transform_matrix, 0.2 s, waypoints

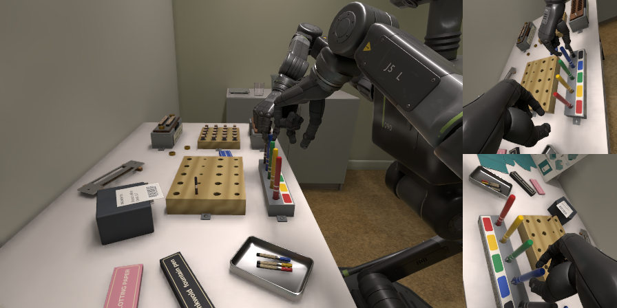R 410 -105 142, 0 -1 -100, 74 67 -1, 8, tips 15 31 124, 15 63 125, 6 43 72, -10 40 64, -22 39 59. L 388 133 223, 0 0 -100, -58 81 0, 6, tips 15 -32 125, 15 -61 125, 7 -44 75, -9 -41 66, -21 -39 60. Base. Camera 522 641 402, 1 -92 -39, -100 -1 1
right matrix: -0.673 0.739 -0.005 0.410 0.739 0.673 -0.009 -0.105 -0.003 -0.010 -1.000 0.142; gripper: 0.008; thumb: 0.015 0.031 0.124; index: 0.015 0.063 0.125; middle: 0.006 0.043 0.072; ring: -0.010 0.040 0.064; little: -0.022 0.039 0.059
left matrix: -0.814 -0.580 0.001 0.388 -0.580 0.814 0.001 0.133 -0.001 0.001 -1.000 0.223; gripper: 0.006; thumb: 0.015 -0.032 0.125; index: 0.015 -0.061 0.125; middle: 0.007 -0.044 0.075; ring: -0.009 -0.041 0.066; little: -0.021 -0.039 0.060
base: 0.000 0.000 0.000

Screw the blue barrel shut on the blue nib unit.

right matrix: -0.875 0.484 -0.002 0.412 0.484 0.875 -0.002 -0.105 0.001 -0.002 -1.000 0.143; middle: 0.006 0.044 0.074; ring: -0.010 0.040 0.066; little: -0.022 0.039 0.060
left matrix: -0.814 -0.580 0.001 0.388 -0.580 0.814 0.001 0.134 -0.001 0.000 -1.000 0.223; thumb: 0.015 -0.032 0.124; index: 0.015 -0.062 0.125; middle: 0.006 -0.044 0.074
